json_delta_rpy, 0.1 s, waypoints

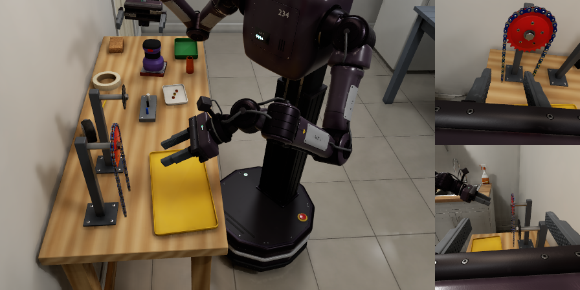R 440 -249 403, 67 73 -7, 74 -67 7, 110. L 633 113 280, 69 -54 -48, -62 -79 0, 47. Camera 996 624 884, -53 -51 -68, -72 69 4

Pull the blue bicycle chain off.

{"right": {"position": {"x": -0.6, "y": -0.8, "z": -0.1}, "rotation": {"roll": 0.0, "pitch": -0.1, "yaw": 0.0}}, "left": {"position": {"x": 24.3, "y": -12.3, "z": -4.0}, "rotation": {"roll": 2.0, "pitch": 2.3, "yaw": -0.5}}}
